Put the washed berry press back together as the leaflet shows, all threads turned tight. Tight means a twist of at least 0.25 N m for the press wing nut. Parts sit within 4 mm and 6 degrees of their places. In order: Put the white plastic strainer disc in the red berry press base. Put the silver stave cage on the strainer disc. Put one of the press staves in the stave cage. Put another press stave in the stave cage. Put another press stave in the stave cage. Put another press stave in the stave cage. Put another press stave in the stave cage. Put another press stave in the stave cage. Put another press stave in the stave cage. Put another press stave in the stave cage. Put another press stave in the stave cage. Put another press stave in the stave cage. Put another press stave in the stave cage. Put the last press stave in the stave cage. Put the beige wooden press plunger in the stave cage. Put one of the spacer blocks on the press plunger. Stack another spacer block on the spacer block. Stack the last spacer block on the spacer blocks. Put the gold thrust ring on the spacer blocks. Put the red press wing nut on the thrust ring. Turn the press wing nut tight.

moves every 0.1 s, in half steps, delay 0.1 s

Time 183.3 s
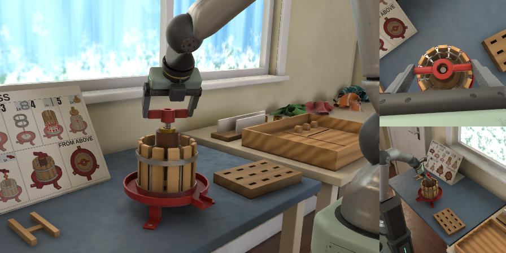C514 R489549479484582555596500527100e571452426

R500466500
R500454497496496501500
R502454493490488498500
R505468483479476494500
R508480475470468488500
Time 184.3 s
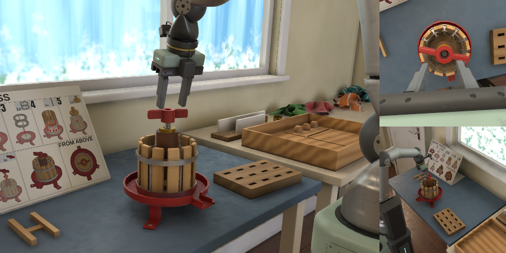C514 R491543473486597519580500559049e575451428

R500500500500500500481
hold
R500500500
hold
R502500496495494497500
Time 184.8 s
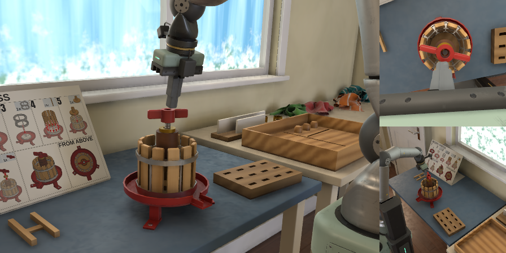C514 R491543472487598517579500561000e575451428

R505500491488486492500
R508502488483480485500
R509502485480476482500
R504508486485478484500
R500520490491486489500
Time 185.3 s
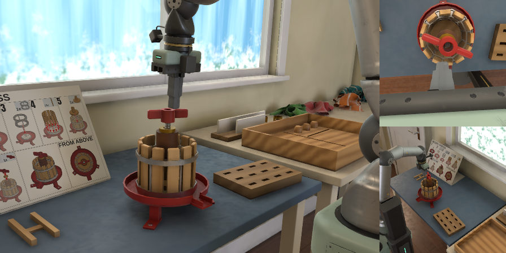C514 R493544469496600503568500573000e572453431

R494526492495494494500
R491526495
R482518497
R472506500
R456500515
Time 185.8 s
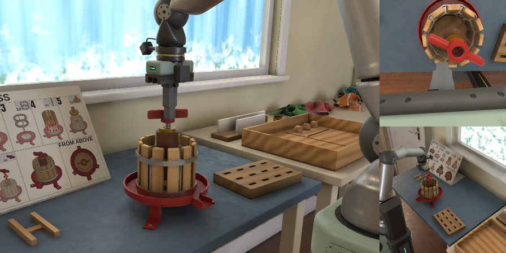C514 R489549468500600500565500576000e566455435

R447500533
R458502553
R479502566
R509502568
R535502559
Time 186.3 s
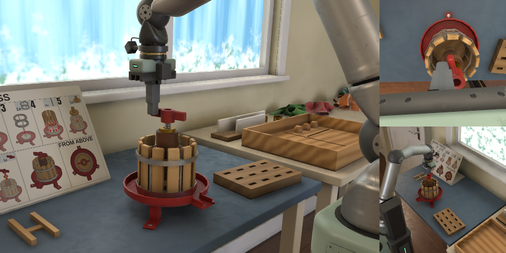C514 R480550480501600500565500576000e557460443

R557500538
R570500513
R567500481
R554500456
R530500439
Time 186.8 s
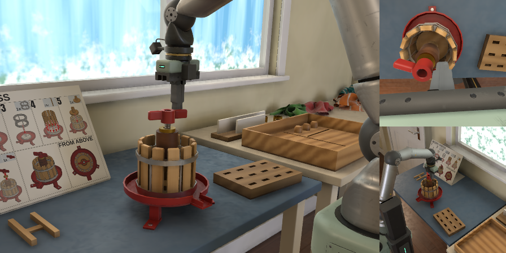C514 R496550484500600500565500576000e565456441

R503500431
R472502438e500498490
R450500451
R435500478
R430502503
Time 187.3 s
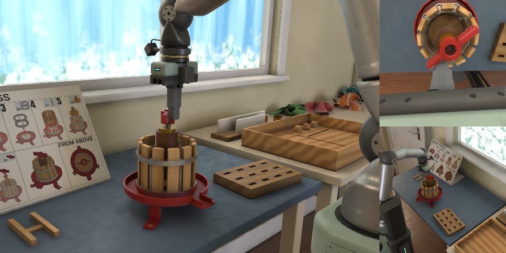C514 R491550469500600500565500576000e568454435

R443502534
R457502555
R486502568
R513502570
R541502554
